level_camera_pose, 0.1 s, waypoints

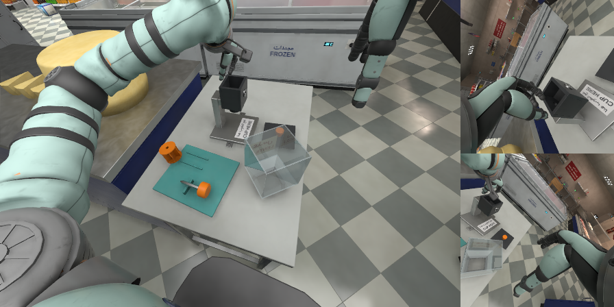R 143 118 197, 0 100 0, 38 0 93, 81, tips 13 -10 103, 18 89 104, 3 90 105. L -33 251 461, -21 97 14, -34 6 -94, 15, tips 9 -26 106, 23 -54 104, 3 -53 104. Base. Head 23 43. Camera 502, -6 80 60, 100 7 0
R536530299500600500538500593081t500500500i500500500m500500500 L492563365479597514466506406015t500500500i500500500m500500500 B500500500 E500500

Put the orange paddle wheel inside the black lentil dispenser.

L479574354458590510473498404023t500505499i498498501m500497501
